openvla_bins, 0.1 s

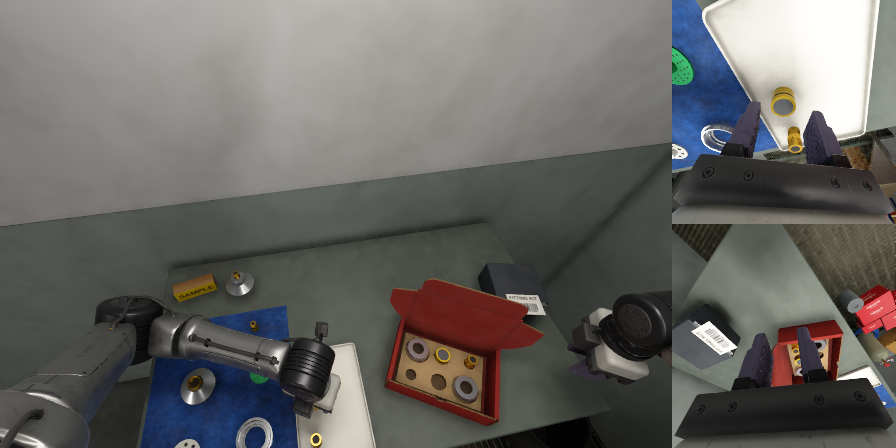R 438 241 563, 0 65 76, -35 71 -61, 30. L -45 342 633, 0 65 76, 94 26 -22, 51. Base. Camera 767, 0 -65 -76

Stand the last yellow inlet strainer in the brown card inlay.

128 128 128 128 128 128 82 128 131 131 128 128 128 116 128 128 128
